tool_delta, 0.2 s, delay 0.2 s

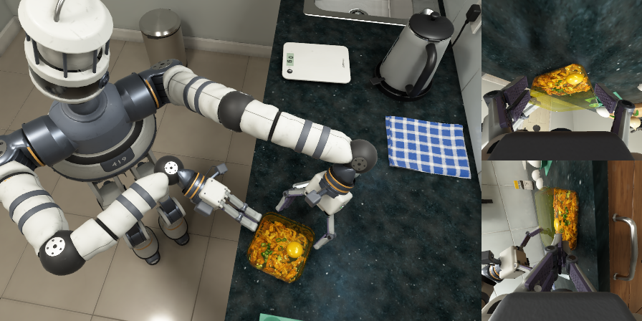R 31 807 314, 83 42 -36, -37 91 21, 0. L 145 806 300, -43 84 -33, 61 0 -79, 111. Camera 1766, 0 86 51, 100 0 0

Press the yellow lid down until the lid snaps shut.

R501502502500500500500 L501499503501500501499
